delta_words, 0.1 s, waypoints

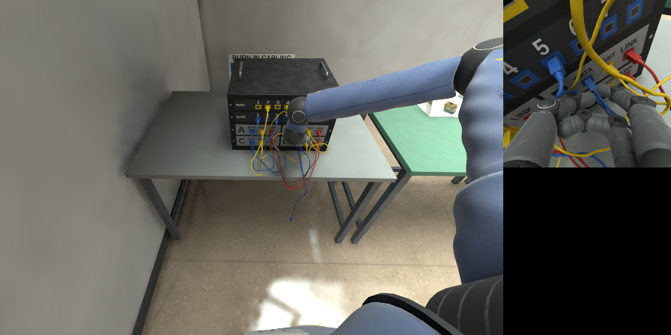R 206 637 816, 21 61 76, 79 35 -50, 0, tips 0 2 167, 15 25 177, -15 -24 120. Base. Head -14 46. Camera 1569, 0 72 69, 100 0 0

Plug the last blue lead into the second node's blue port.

R left 2 away 7 tipaway 0t500494499i500476491m500499499 B500501500 E500500
